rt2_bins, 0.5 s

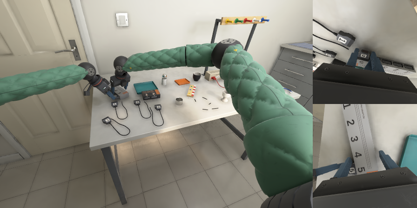R 959 -136 36, 38 13 -92, 31 -95 -1, 82. L 908 -76 31, 11 -44 -89, 95 32 -4, 36. Camera 146 -37 492, 74 -33 -59, -41 -91 0

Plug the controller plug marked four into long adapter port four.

0 132 103 163 128 128 128 66 104 134 154 131 127 166 172
